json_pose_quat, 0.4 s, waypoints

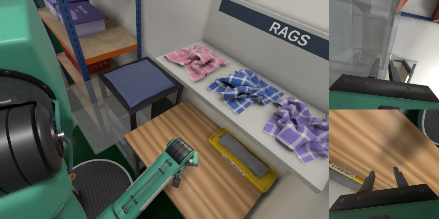R 464 -243 885, 34 6 -94, -79 56 -25, 50. L 76 256 849, 98 20 1, 0 0 100, 24. Base. Camera 188 -430 1575, 38 54 -76, 87 -48 9
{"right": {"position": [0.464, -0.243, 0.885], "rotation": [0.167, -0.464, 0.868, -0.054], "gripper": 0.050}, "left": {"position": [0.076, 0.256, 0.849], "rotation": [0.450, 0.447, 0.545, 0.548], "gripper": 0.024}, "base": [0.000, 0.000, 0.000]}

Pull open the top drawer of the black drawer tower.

{"right": {"position": [0.463, -0.244, 0.885], "rotation": [0.167, -0.464, 0.868, -0.053]}, "left": {"position": [0.075, 0.254, 0.850], "rotation": [0.449, 0.448, 0.550, 0.543], "gripper": 0.052}}
